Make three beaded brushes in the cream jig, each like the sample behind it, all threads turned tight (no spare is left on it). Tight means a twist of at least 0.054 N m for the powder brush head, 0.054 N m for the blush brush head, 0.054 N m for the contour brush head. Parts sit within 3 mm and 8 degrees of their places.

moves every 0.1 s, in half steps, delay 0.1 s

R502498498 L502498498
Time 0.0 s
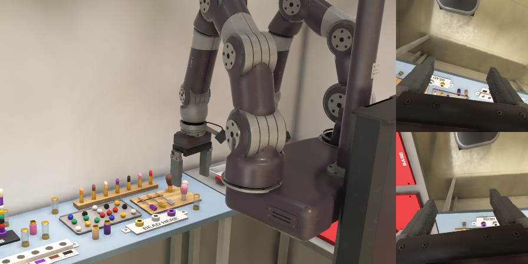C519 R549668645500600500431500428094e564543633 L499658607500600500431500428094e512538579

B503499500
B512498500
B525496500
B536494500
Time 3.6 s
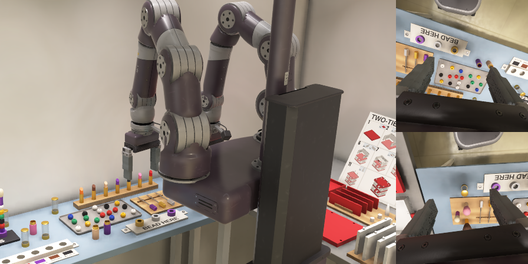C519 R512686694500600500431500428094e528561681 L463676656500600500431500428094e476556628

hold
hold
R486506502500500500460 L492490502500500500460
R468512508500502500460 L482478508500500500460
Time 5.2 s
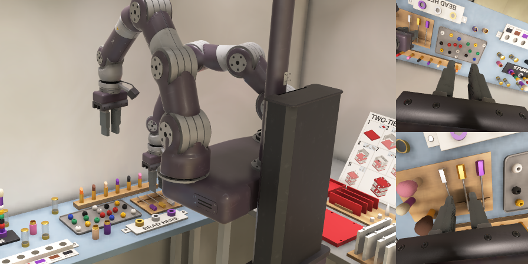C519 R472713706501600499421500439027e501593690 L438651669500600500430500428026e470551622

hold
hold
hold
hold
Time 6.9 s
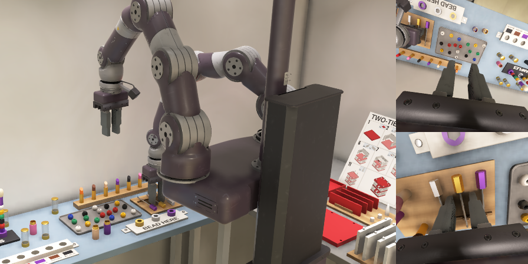C519 R473723703500600500422500438027e498601689 L438651669500600500430500428026e470551622

hold
R502498500500500500474
hold
hold
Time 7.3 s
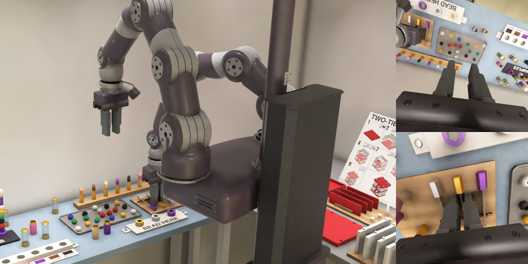C519 R473723703500600500422500438003e498601689 L438651669500600500430500428026e470551622

hold
R500496498
R500482498
R500464498502500502500
R500442500506496510500
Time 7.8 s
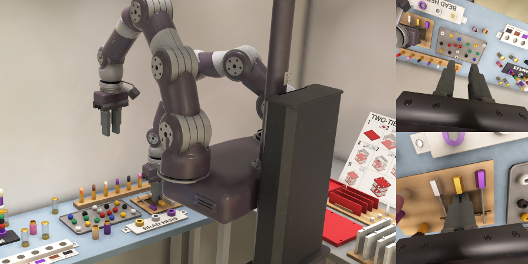C519 R472721703500600501422500438003e499600689 L438651669500600500430500428026e470551622

R498424500510490518500
R494420498514486524500
R490426494518484526500
R482438490518482526500
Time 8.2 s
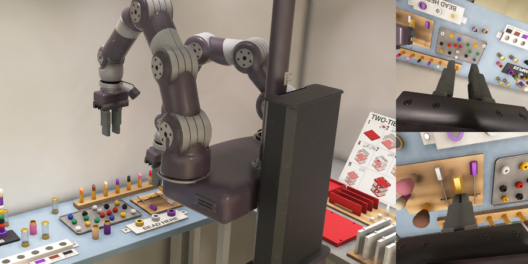C519 R471705703485598508427494432003e504586686 L438651669500600500430500428026e470551622

R478446486518482526500
R476452480518482526500
R474454474518482528500
R470456472518482528500
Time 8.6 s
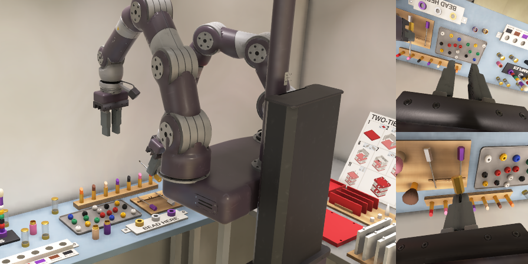C519 R466694700464592518438491422003e511577679 L438651669500600500430500428026e470551622

R470460472518482528500
R468464472518482528500
R468466472516484530500
R470470470516484530500
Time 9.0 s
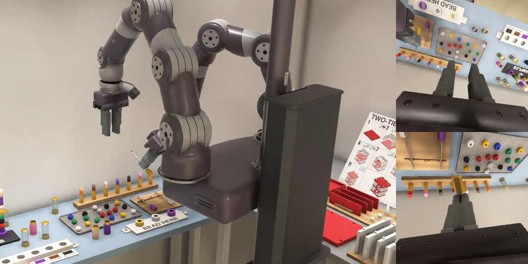C519 R460686694443579523451490413003e513574673 L438651669500600500430500428026e470551622

R470472470516484532500
R470476468516484532500
R468476468516486532500
R468478468516486532500
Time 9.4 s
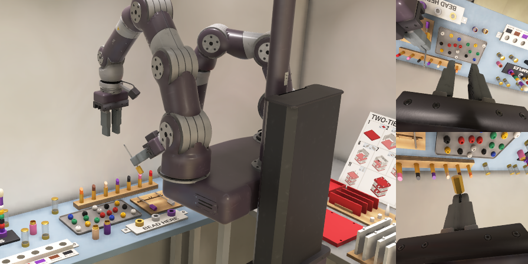C519 R452680686422559524465491407003e512578669 L438651669500600500430500428026e470551622

R470478468516486532500
R472480466514486532500
R472480466514488534500
R472482466514488534500
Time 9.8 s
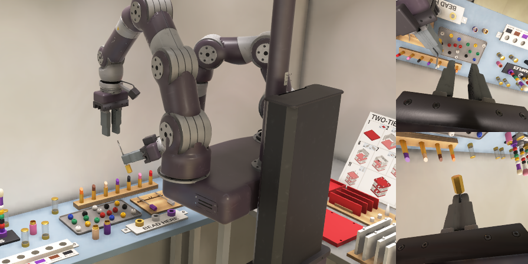C519 R446676680410539521475494403003e510584666 L438651669500600500430500428026e470551622

R472482466514488534500
R472482466512488534500
R474484466512490534500
R480486470510492528500
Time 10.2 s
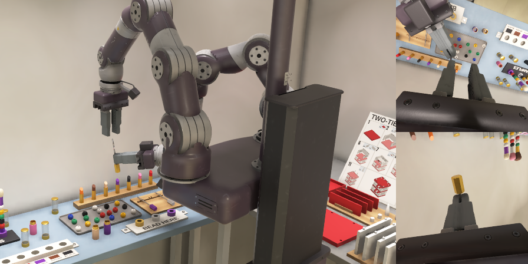C519 R440673673402514516484498401003e506595663 L438651669500600500430500428026e470551622

R486490478506494522500
R494494488504496512500
R500496496502498504500
R502498498
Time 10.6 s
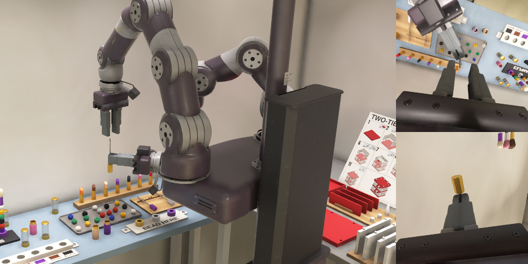C519 R437671669401500512488500401003e504603661 L438651669500600500430500428026e470551622

hold
L502500500
L500510502
L498524506
L498540506
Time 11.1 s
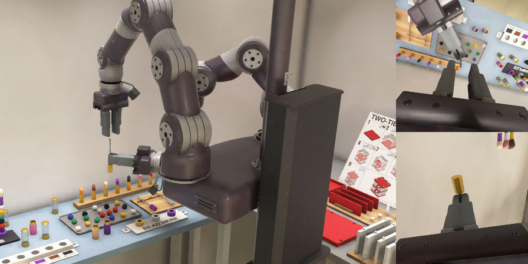C519 R437671669401500512488500401003e504603661 L438652669500600500430500428026e470552623

L500550506500500498500
R502498500 L502546504
L502534500
L502516498
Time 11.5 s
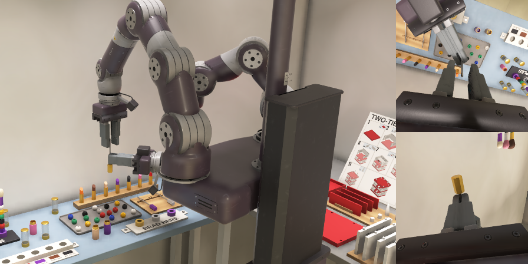C519 R437671669401500512488500401003e504603661 L437661670501600500430500428026e466557628

hold
L502498500500500502500
L502498500500500502474
hold
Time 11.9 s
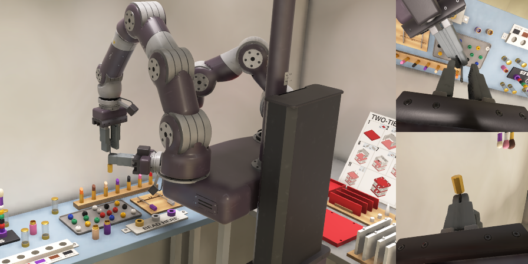C519 R437671669401500512488500401003e504602661 L437664670500600500430500428026e466558629

hold
hold
R502498498500500500523
hold
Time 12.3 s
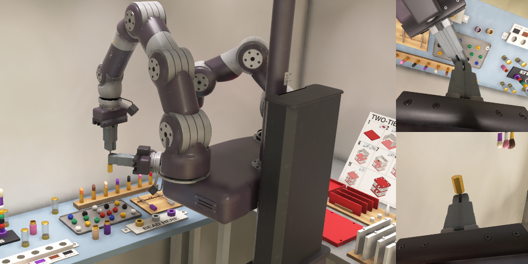C519 R437671669401500512488500401003e504603661 L437664670500600500430500428003e466558629

R502498500
hold
R504498500
R518498496
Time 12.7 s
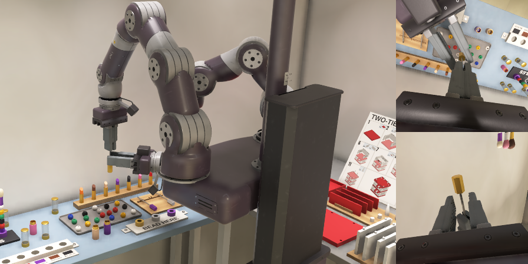C519 R437671669401500512488500401026e504603662 L437664670500600500430500428003e466558629

R536500496500500498500
R550504509496504488500
R554508523492508478500
R544510535490510470500
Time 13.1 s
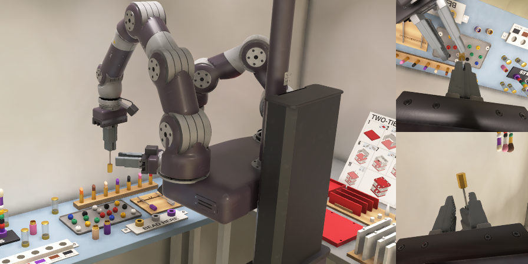C519 R445672671401507514486499401026e506600662 L437664670500600500430500428003e466558629

R531512540490512466500
R523512544488514466500
R523512544486514466500
R525514540486514466500
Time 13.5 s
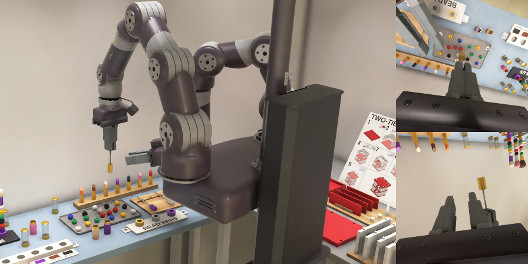C519 R451674679407531521477496403026e510589666 L437664670500600500430500428003e466558629

R527514538486516464500 L504500498
R527516538484516466500 L512506496500502500500
R529518538484516466500 L522514492500506500500
R530522536484516466500 L542528487500512500500
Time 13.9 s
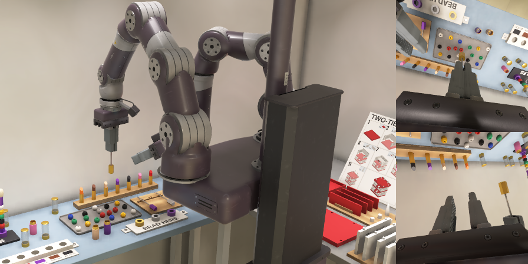C519 R457679689423558526463492407026e514577670 L440665670500600500429500430003e467558629

R532522534482516468500 L560542481500518500500
R534524532482516470500 L572552477500522500500
R534526532482518468500 L574558477500524500500
R534530530482518468500 L566568479500522498500
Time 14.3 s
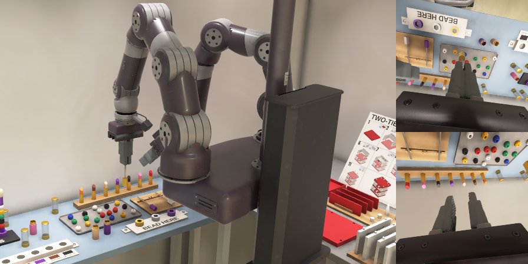C519 R463684695439575525452491413026e516573673 L452675666500600500420499440003e470559631

R534530528480518470500 L554576483500516498500
R536532526480518470500 L532582490502510500500
R536534526482518470500 L516582496
R534536524482518470500 L504562498
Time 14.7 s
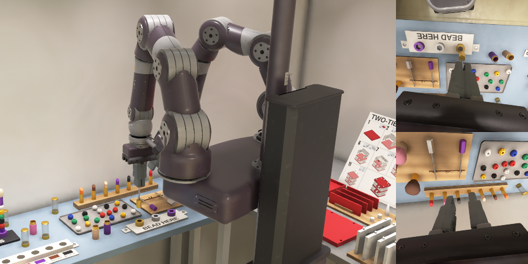C519 R470691702461590520439491421026e514573679 L461692663500600499414500449003e472567639

R534536524480520472500 L502538498500500500500
R534540522480520472500 L500516498
R534546520480518472500
R526560512482516474500 L502500498
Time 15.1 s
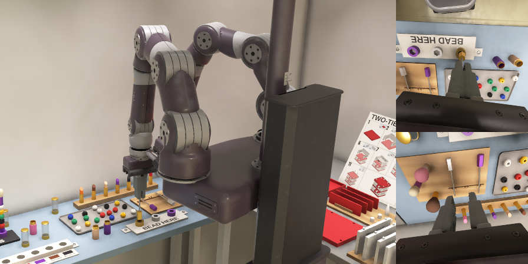C519 R477700707484598510427495432026e511578685 L461699663500600500414500449003e470575644

R518570506484514476500
R510564502488508482500
R504546498494504492500 L500498498
R502522496
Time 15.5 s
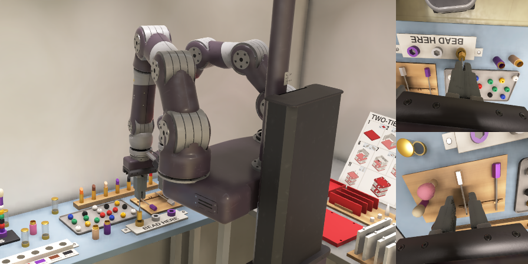C519 R480714708500600500421500438026e505591692 L461700664500600500414500449003e470575644

hold
hold
R500498500500500500500
R500500500
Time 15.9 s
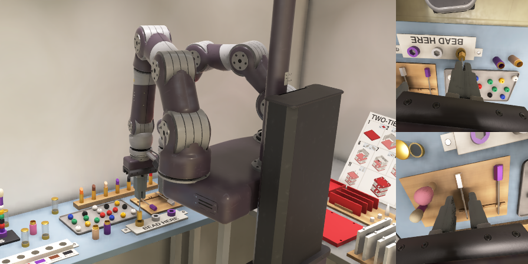C519 R480715708500600500421499439026e504593693 L461699663500600500414500449003e470575644

hold
hold
L502502500
L502506502500498500500
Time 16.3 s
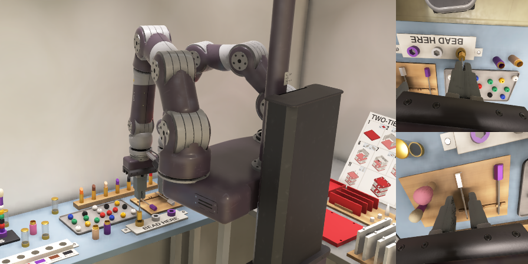C519 R480715708500600499421500439026e504594693 L461699663500600500414500449003e470575644

L500508504
L500508504
L500508502
L502508500
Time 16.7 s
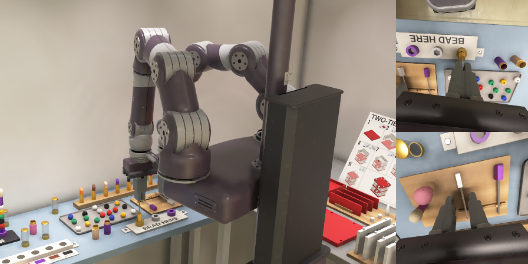C519 R480715708500600499421500439026e504594693 L461702664500600499415500448003e470577645

L502510498
L500510498
L500508498
L500508498
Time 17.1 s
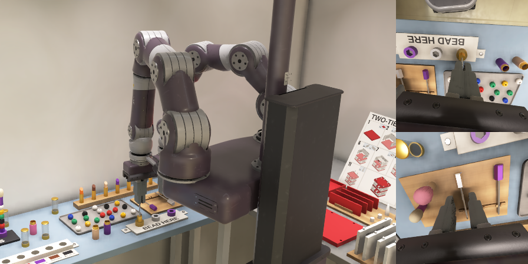C519 R480715708500600499421499439026e504594693 L461704664500600499415500448003e469579646

L502508498
hold
L500498498
hold
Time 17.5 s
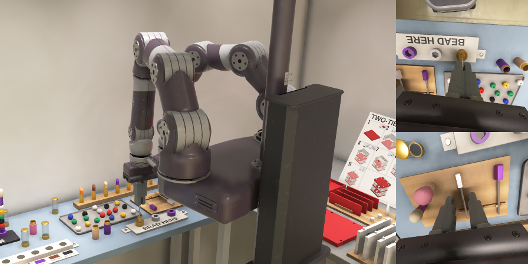C519 R480715708500600500421499439026e504594693 L461705664500600500415500448003e469580647

hold
hold
hold
hold
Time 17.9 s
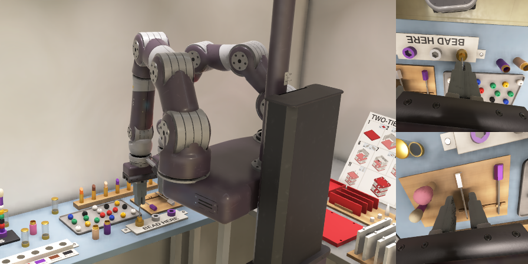C519 R480715708500600499421499439026e504594693 L461705664500600500415500448003e469580646

R500506498 L502498500500498500523
R500516498 L502496500
R500524500502498500500 L500484498
R498526500 L500466498
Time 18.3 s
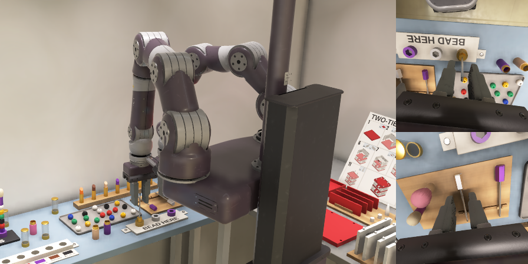C519 R480718708500600500421500439026e504595693 L461704665501600499415500447026e469580646

R500524498 L502438498
R500516498500500500474 L502414496
R502508498 L492402500500498500500
R502498498 L480400504500494500500
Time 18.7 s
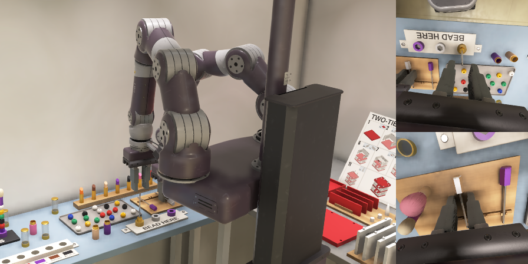C519 R480723708500600500422500438006e502600694 L461690665500600500415500447026e472570641

R502482498 L462404507500488500500
R500464500502498502500 L450410509500484500500
R498440502508496510500 L442412511500482500500
R496422500514492518500 L440414511498482500500
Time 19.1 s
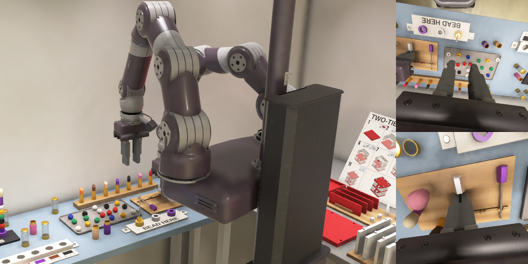C519 R480718708499600501422500437003e503597693 L452670667500600501420501440026e472557630

R492418496518488524500 L442416511498482500500
R488426492518486526500 L446424511500484500500
R480436488518484526500e534452464 L458442509500488500500e492492492
R472446482520482526500e531466460 L474464506500492502500
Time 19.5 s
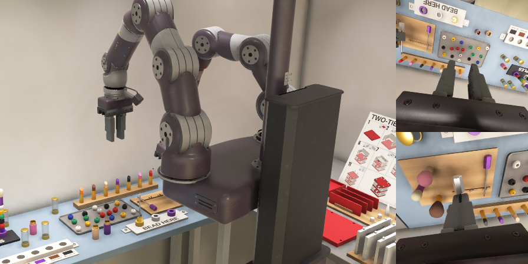C519 R477701708480597513429494430003e510581688 L440653669500600501428501431026e471553624

R468452476520482526500 L486482502
R468454470518482526500 L496492500
R466458468518482528500 L500498500500500500500
R464460468518482528500
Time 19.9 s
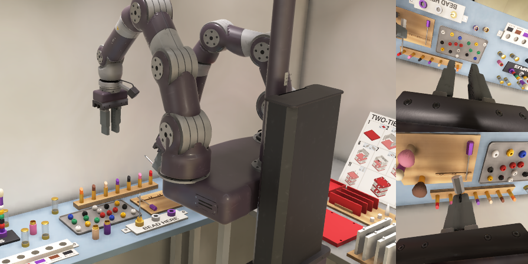C519 R470691703459589522440492421003e515575680 L438650670500600501430500429026e470552623

R462464466518480528500
R462466466518482528500
R464470466516482530500
R464472464516482530500
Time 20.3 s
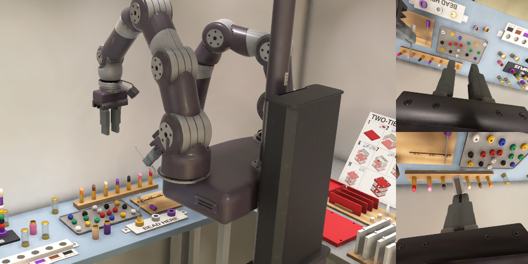C519 R461683695437573526454492411003e517574672 L437650670500600500430500429026e470552623

R465476462516484530500
R462476464516484532500
R462478464514484532500 L502498498
R465480462514484532500
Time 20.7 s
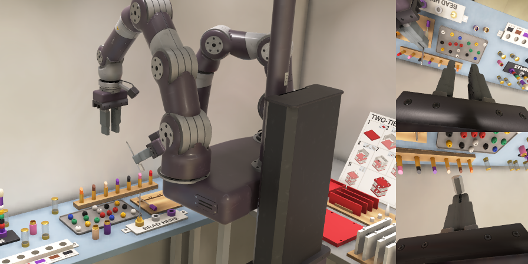C519 R454679688421556525465493406003e515578669 L437650670500600500430500429026e470552623

R467480462514486532500
R465480462514486534500
R465482460512486534500
R467484458512486534500
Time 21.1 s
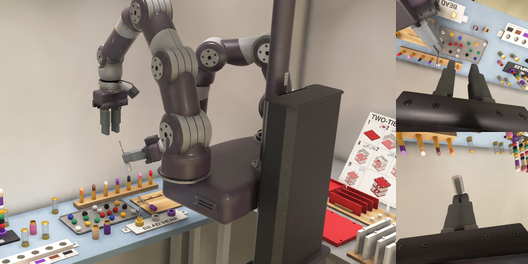C519 R446675680408533521477496403003e512586666 L438650670500600500430500429026e470552623

R467484460512488534500
R469484462510488534500
R474488466508490530500
R482490476506494522500
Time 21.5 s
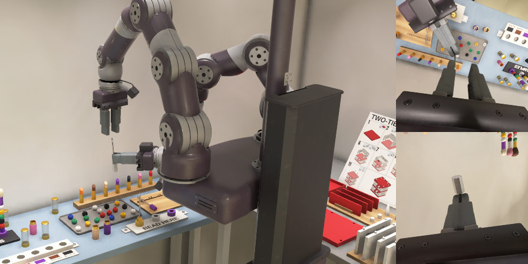C519 R439672672401508514486499401003e507597663 L437650670500600501430500429026e470552623

R492494486504496512500
hold
hold
hold
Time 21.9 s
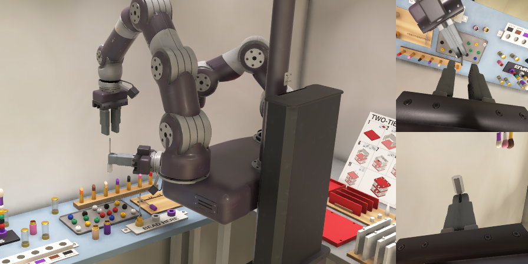C519 R437671669401500512488500401003e506603661 L437650670500600501430500429026e470552623

L502512500
L500526500
L500542500498500500500
L502552500
